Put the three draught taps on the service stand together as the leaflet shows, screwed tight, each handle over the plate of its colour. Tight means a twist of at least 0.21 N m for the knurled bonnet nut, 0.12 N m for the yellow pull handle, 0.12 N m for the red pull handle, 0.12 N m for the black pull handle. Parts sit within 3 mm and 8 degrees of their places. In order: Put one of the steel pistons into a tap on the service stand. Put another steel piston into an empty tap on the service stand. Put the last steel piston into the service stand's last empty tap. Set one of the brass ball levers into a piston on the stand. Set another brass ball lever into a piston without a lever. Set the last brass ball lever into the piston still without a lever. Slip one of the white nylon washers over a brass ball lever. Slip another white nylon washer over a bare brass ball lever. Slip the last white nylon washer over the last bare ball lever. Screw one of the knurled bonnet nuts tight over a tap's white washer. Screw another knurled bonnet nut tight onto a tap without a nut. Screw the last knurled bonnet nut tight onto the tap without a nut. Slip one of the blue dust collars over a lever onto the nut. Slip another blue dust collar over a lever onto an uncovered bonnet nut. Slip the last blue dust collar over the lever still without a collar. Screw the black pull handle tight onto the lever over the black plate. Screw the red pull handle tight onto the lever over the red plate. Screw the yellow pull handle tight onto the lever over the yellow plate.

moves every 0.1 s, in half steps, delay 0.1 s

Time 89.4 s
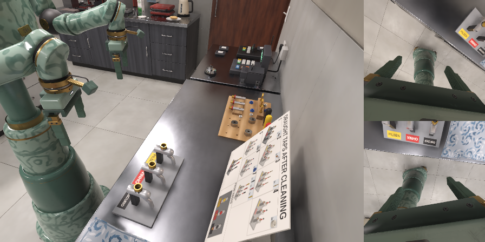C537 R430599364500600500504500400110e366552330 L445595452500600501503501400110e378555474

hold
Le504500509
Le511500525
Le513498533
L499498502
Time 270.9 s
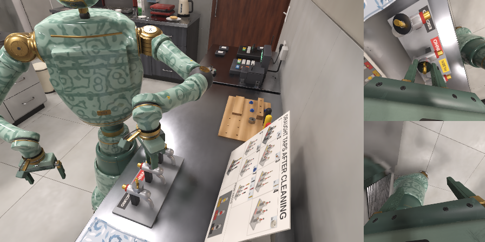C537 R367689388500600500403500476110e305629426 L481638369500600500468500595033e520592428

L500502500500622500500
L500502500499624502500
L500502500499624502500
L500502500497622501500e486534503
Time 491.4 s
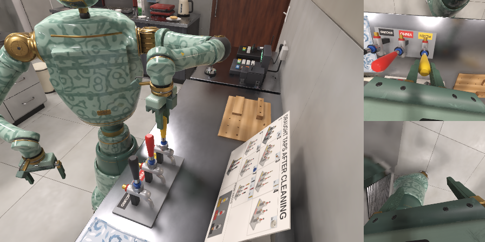C537 R367689388500600500403500476110e305628426 L489615391500600500566500575026e537569445

L500498500499622502500
L500498500499622502500
L500498500499622502500
L500498500499622502500
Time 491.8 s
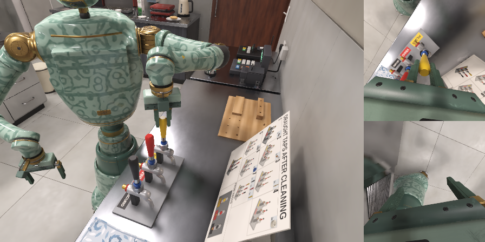C537 R367689388500600500403500476110e305628426 L489615391500600500600500495026e536575443

L500498500499622502500
L500498500499622502500
L500498500501622503500
L499498502501614503500
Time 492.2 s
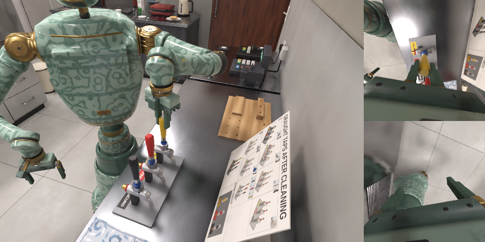C537 R367689388500600500403500476110e305628426 L489615391500600500558500419026e535582442

L499498502499572502500
hold
hold
hold
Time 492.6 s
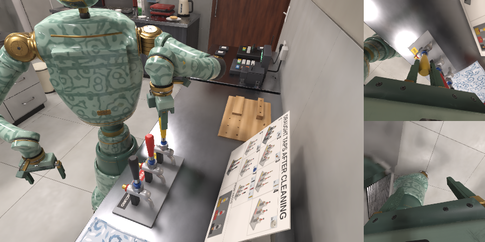C537 R367689388500600500403500476110e305628426 L489615391500600500530500405026e534585442

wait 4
L499498502502500501515
L499498502502500501512
hold
hold
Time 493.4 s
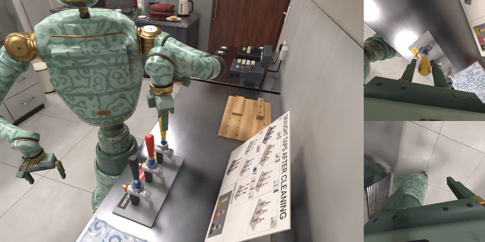C537 R367689388500600500403500476110e305628426 L489615391500600501530501405038e534584442

L502500501500474500514
L502498501500428500500
L499498502500394500500
L499498502500382500500
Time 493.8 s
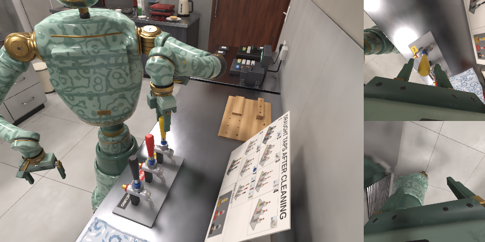C537 R367689388500600500403500476110e305628426 L489615391500600501560501420052e535580443

L500500500501380498500
L500500500501380498500
L499498502500380500500
L499498502500380500500
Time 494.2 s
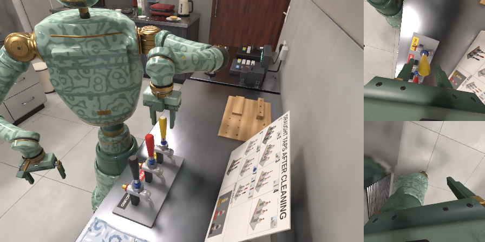C537 R367689388500600500403500476110e305628426 L489615391500600501599500485052e536575444

L500498500501380498500
L500498500501380498500
L500498500501380498500
L501498503500382500500
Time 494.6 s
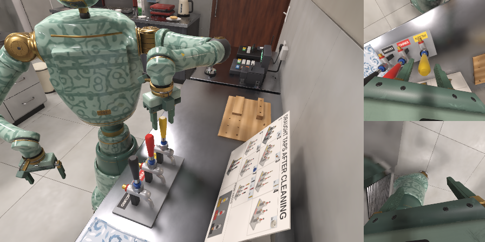C537 R367689388500600500403500476110e305628426 L489615391500600500566500575052e536566445

L502498501500382500500
L500500500501380498500
L498500499501380498500
L499498502500380500500
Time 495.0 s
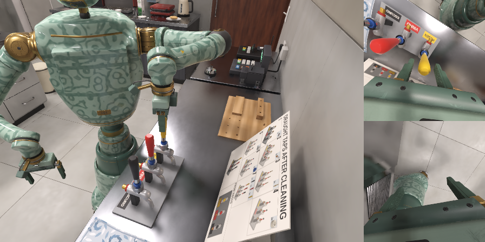C537 R367689388500600500403500476110e305628426 L489615391500600500495500600052e536561446

L501498503500380500500
L501498503500380500500
L500498500500380500500
L498500499500380500500
